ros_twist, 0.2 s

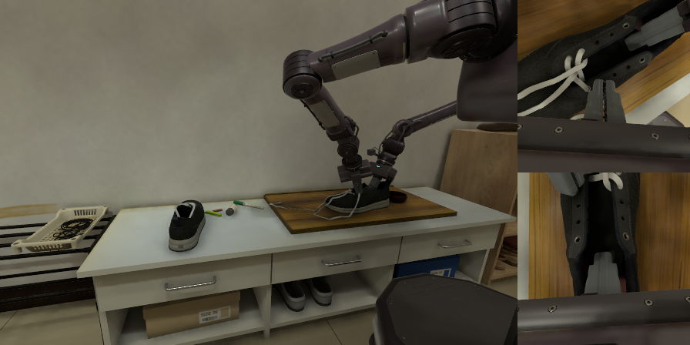R 490 8 483, -5 43 -90, 99 11 0, 0. L 453 93 509, 21 -47 -86, -47 -82 33, 2. Base. Camera -331 704 808, 94 -25 -25, -25 -97 2

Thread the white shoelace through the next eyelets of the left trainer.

right_twist: {linear: {x: 0.000, y: 0.000, z: 0.000}, angular: {x: 0.00, y: 0.00, z: 0.00}}
right_gripper: {position: 0.001}
left_twist: {linear: {x: -0.027, y: 0.015, z: 0.021}, angular: {x: -0.11, y: 0.34, z: 0.19}}
left_gripper: {position: 0.003}
cmd_vel: {linear: {x: 0.000, y: 0.000}, angular: {z: 0.00}}
